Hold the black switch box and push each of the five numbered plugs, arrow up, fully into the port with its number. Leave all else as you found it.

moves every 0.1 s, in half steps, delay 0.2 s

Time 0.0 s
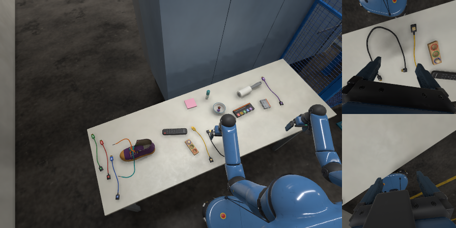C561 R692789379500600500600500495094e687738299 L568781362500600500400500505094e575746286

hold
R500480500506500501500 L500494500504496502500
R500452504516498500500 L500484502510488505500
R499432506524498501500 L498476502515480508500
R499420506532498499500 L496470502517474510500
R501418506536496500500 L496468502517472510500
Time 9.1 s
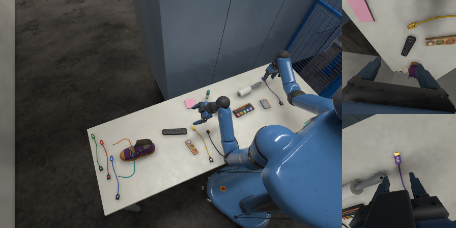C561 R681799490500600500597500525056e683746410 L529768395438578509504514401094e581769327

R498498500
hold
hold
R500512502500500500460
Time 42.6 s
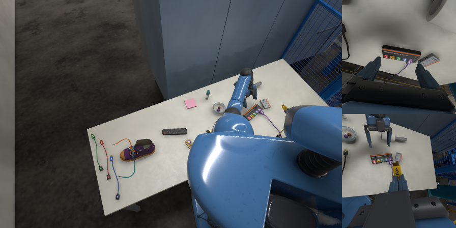C561 R661745388506575566577455545006e655767304 L632790431530588463578500562094e582741380

hold
hold
hold
hold
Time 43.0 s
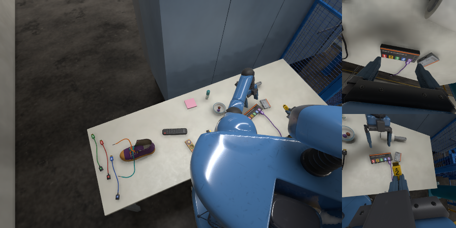C561 R663745388505575566577455545006e656767305 L633790431530588463578500562094e582741380

hold
hold
hold
hold
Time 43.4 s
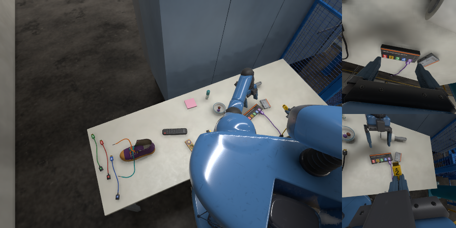C561 R663745388505575566577455545006e656767305 L633790431530588463578500562094e582741380

hold
hold
hold
hold
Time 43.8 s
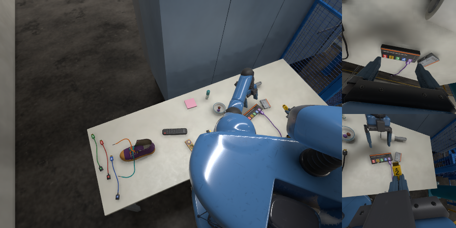C561 R662745388506575566577455545006e656767305 L633790431530588463578500562094e582741380

hold
hold
hold
hold
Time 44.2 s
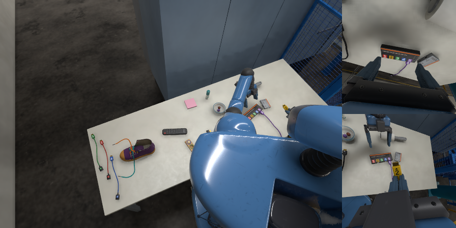C561 R663745388506575566577455545006e656767305 L633790431530588463578500562094e582741380

hold
hold
hold
R493522505496500500500 L502518496
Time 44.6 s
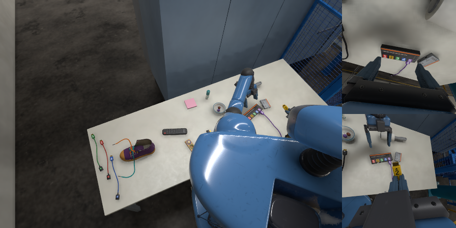C561 R663745388506575566577455545006e656767305 L633790431530588463578500562094e582741380

R489546511492500501500 L505538492
R484568516484500502500 L505550490
R480584520476500503500 L505552490
R476590522469500505500 L505550488
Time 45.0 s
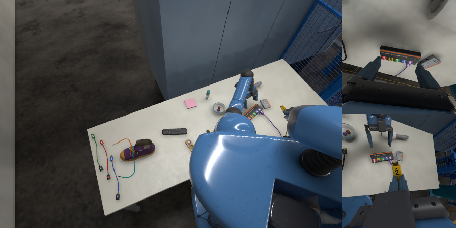C561 R661750389505577563577457546006e655768303 L634794430530588462578500562094e582741380

R476588520467498505500 L503544488
R478586518467498505500 L503534488
R478588516467500505500 L501526488
R480586514468500503500 L501520488
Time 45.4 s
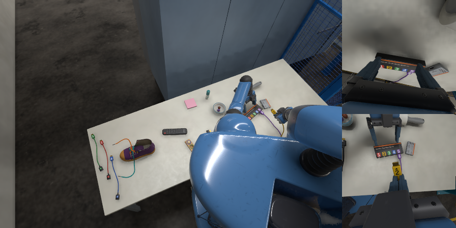C561 R656770394502589545578470555006e654767305 L635805428530588462578500562094e583742378

R483586512468500503500 L501528486
R485590512468500503500 L501530486
R487590511470498501500
R491574507476500499500
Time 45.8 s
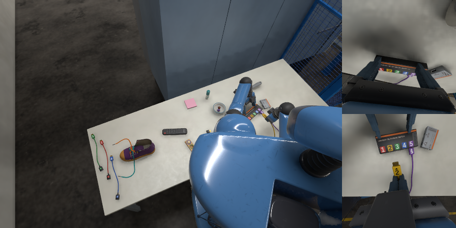C561 R652790397500598521579487560006e653764312 L635807427530588463578500562093e583742378

R495556506482500500500
R500530504
R502508502498500500500
hold
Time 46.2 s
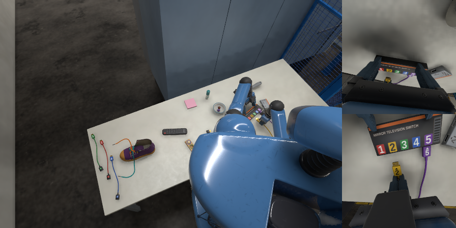C561 R649807398500600500578500562006e652761320 L635807427530588463578500562093e583742378

hold
hold
hold
R502502504
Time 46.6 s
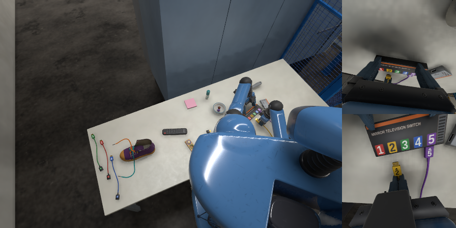C561 R649807398500600500578500562006e652761319 L635807427530588463578500562093e583742378

R505502507
hold
hold
hold
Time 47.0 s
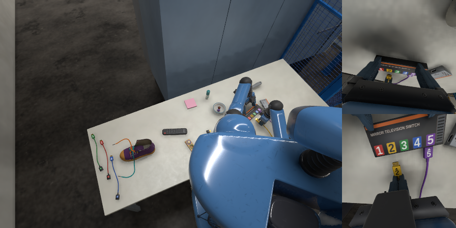C561 R650807399500600500578500562006e652761320 L635807427530588463578500562093e583742378

R497508506498500502500
R493514511498500504500
R491516513498500504500
R491514511498500504500
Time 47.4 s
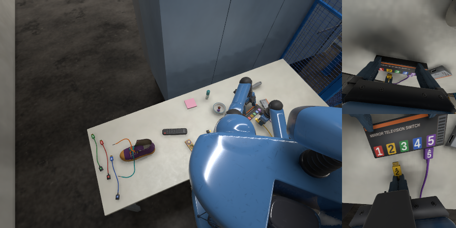C561 R649809400499600500578501562006e652760321 L635807427530588463578500562093e583742378

R493508511
R495502512
R493500511
R493500511
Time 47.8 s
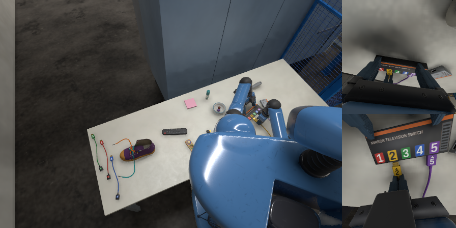C561 R647811402497600499578503562006e652759323 L635807427530588463578500562093e583742378

hold
R499500508502498502500
L504530484
hold
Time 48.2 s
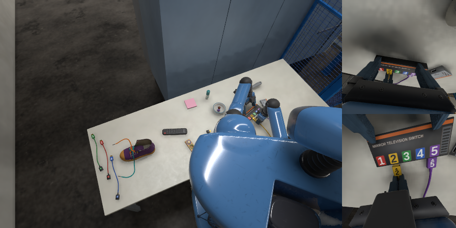C561 R646811403497600498578503563006e651758324 L635807427530588463578500562093e583742378

hold
R495498510
R490496515 L504530482498498500500
R488496519504500502500
R486494523508500505500 L506530483
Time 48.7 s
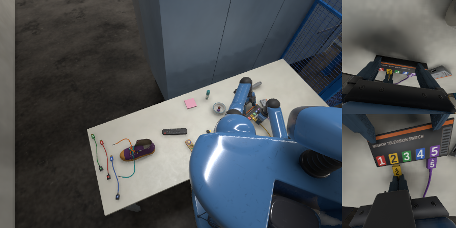C561 R646810403497600498578503563006e651757325 L635807427530588463578500562093e583742378

hold
R492496515504498502500
R499500508502498500500 L506530483
R504502500498500500500 L504530484498500498500
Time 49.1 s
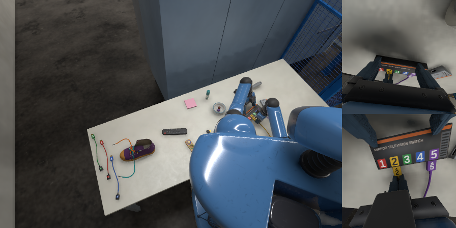C561 R645810404497600499578503562006e651757326 L635807427529588463578500562093e583742378

R504502498
R504502498 L501530486498500500500
hold
hold
